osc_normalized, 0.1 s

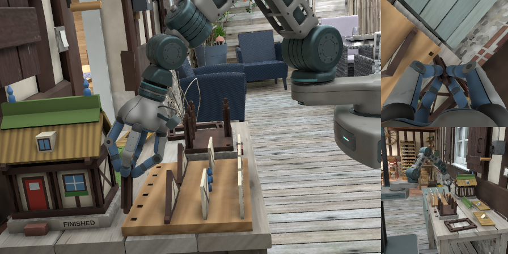R 669 209 144, 40 14 -90, 91 -8 40, 17, tips 0 -18 156, 17 0 156, 0 18 156, -17 0 156. Base. Camera 459 1105 460, 7 -96 -25, -99 -5 -10

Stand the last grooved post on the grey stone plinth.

[0.000, 0.000, 0.000, 0.000, 0.000, 0.000, 0.97, 0.000, 0.000, 0.000, 0.000, 0.000, 0.000, 0.000, 0.000, 0.000, 0.000, 0.000, 0.000, 0.000, 0.000, 0.000]
